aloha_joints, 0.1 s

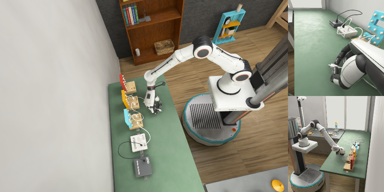R joints 4 48 88 -106 -74 114, 611 152 790, -41 26 -87, 52 86 0, 0, tips 24 51 154, 27 79 157, 9 64 91, -14 59 82, -31 59 74. Torso joints 478. Base. Camera 600 609 1818, 12 -50 -86, -99 -2 -12
[0.063, 0.840, 1.530, -1.845, -1.296, 1.997, 0.00, 0.024, 0.051, 0.154, 0.027, 0.079, 0.157, 0.009, 0.064, 0.091, -0.014, 0.059, 0.082, -0.031, 0.059, 0.074, 0.478, 0.000, 0.000, 0.000]

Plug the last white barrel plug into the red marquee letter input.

[0.074, 0.803, 1.527, -1.842, -1.311, 1.931, 0.00, 0.026, 0.059, 0.151, 0.028, 0.071, 0.153, 0.009, 0.064, 0.090, -0.014, 0.061, 0.080, -0.030, 0.059, 0.073, 0.478, 0.000, 0.000, 0.000]
